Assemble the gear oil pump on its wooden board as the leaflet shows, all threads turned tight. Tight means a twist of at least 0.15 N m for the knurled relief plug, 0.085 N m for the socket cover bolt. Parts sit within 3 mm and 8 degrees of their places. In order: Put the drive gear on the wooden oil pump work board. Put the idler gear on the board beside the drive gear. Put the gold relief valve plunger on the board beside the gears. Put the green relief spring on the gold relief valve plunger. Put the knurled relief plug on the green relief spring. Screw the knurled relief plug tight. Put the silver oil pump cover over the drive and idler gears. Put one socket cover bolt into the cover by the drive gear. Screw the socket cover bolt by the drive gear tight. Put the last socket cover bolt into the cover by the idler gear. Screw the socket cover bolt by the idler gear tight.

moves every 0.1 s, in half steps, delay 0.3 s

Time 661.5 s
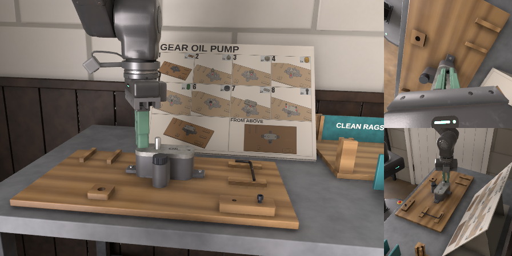C516 R476552397500600500488500599009e456425337

R500496498502610500500
R500496498502610500500
R500496498500610500500
R500496498500604502510
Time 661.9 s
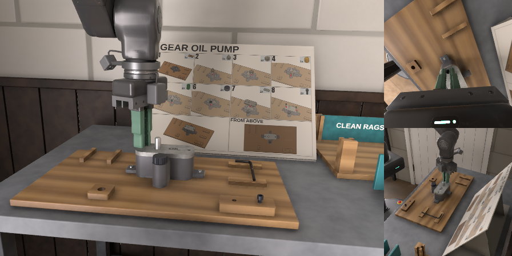C516 R476552397500600500566500576009e456425337

R500496498500564500507
R500496498500522500500
hold
hold
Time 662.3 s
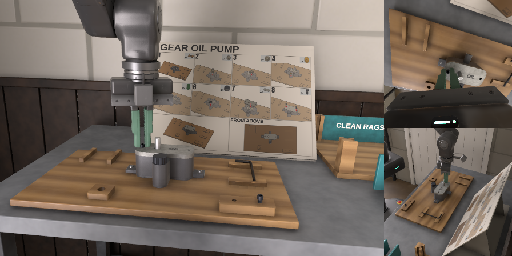C516 R476552397500600500599500516008e456425337

hold
R500500498
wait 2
R500498498500454500500
R500498498500406500500
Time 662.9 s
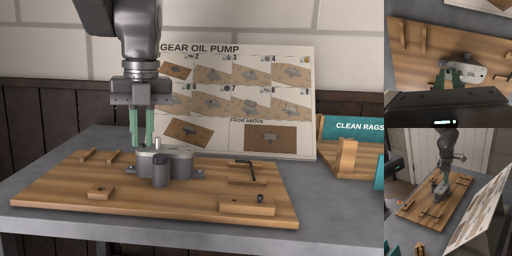C516 R476552397500600500599500515016e456425337

R500500498500390500500
R502500498500390500500
R502498498502390500500
R500498498502390500500
